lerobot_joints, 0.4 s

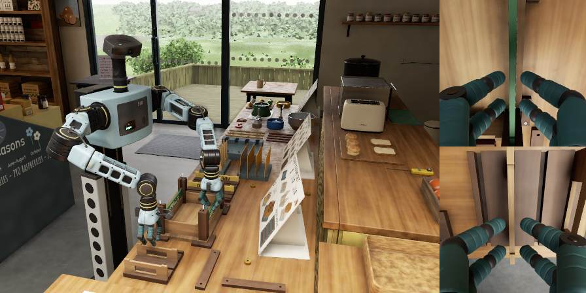R joints 96 61 -124 96 -90 61 -70, 464 -340 874, 0 0 -100, 25 -97 0, 15, tips 19 -16 131, 19 16 131, -19 16 131, -19 -16 131. L joints 79 -4 -100 47 -92 75 67, 537 -31 884, 0 0 -100, 97 25 0, 16, tips 19 16 131, 19 -16 131, -19 -16 131, -19 16 131. Torso joints 754. Base. Camera 1259 -1248 1676, -46 82 -35, 87 49 0
{"right_j1.pos": 95.9, "right_j2.pos": 61.1, "right_j3.pos": -123.8, "right_j4.pos": 96.2, "right_j5.pos": -90.4, "right_j6.pos": 61.0, "right_j7.pos": -70.3, "right_grip.pos": 14, "right_thumb_x.pos": 18.9, "right_thumb_y.pos": -15.7, "right_thumb_z.pos": 130.9, "right_index_x.pos": 18.6, "right_index_y.pos": 16.0, "right_index_z.pos": 130.9, "right_middle_x.pos": -18.6, "right_middle_y.pos": 16.1, "right_middle_z.pos": 130.9, "right_ring_x.pos": -18.6, "right_ring_y.pos": -15.9, "right_ring_z.pos": 131.0, "left_j1.pos": 78.6, "left_j2.pos": -4.5, "left_j3.pos": -100.4, "left_j4.pos": 47.0, "left_j5.pos": -91.9, "left_j6.pos": 75.4, "left_j7.pos": 67.1, "left_grip.pos": 14, "left_thumb_x.pos": 18.7, "left_thumb_y.pos": 16.0, "left_thumb_z.pos": 130.8, "left_index_x.pos": 18.6, "left_index_y.pos": -16.0, "left_index_z.pos": 131.3, "left_middle_x.pos": -18.6, "left_middle_y.pos": -16.0, "left_middle_z.pos": 131.1, "left_ring_x.pos": -18.6, "left_ring_y.pos": 16.0, "left_ring_z.pos": 130.6, "t1.pos": 754.1, "forward.pos": 0.0, "left.pos": 0.0, "turn_left.pos": 0.0}

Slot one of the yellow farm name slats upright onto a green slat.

{"right_j1.pos": 96.0, "right_j2.pos": 61.2, "right_j3.pos": -123.8, "right_j4.pos": 96.4, "right_j5.pos": -90.4, "right_j6.pos": 61.1, "right_j7.pos": -70.2, "right_grip.pos": 14, "right_thumb_x.pos": 18.9, "right_thumb_y.pos": -15.9, "right_thumb_z.pos": 131.0, "right_index_x.pos": 18.6, "right_index_y.pos": 15.6, "right_index_z.pos": 130.8, "right_middle_x.pos": -18.6, "right_middle_y.pos": 15.6, "right_middle_z.pos": 130.8, "right_ring_x.pos": -18.6, "right_ring_y.pos": -15.5, "right_ring_z.pos": 131.2, "left_j1.pos": 88.4, "left_j2.pos": 10.4, "left_j3.pos": -97.7, "left_j4.pos": 72.6, "left_j5.pos": -89.2, "left_j6.pos": 81.9, "left_j7.pos": 65.4, "left_grip.pos": 14, "left_thumb_x.pos": 18.7, "left_thumb_y.pos": 15.7, "left_thumb_z.pos": 130.9, "left_index_x.pos": 18.6, "left_index_y.pos": -15.9, "left_index_z.pos": 131.3, "left_middle_x.pos": -18.6, "left_middle_y.pos": -15.9, "left_middle_z.pos": 131.1, "left_ring_x.pos": -18.6, "left_ring_y.pos": 15.8, "left_ring_z.pos": 130.5, "t1.pos": 753.7, "forward.pos": 0.1, "left.pos": 0.1, "turn_left.pos": 0.0}
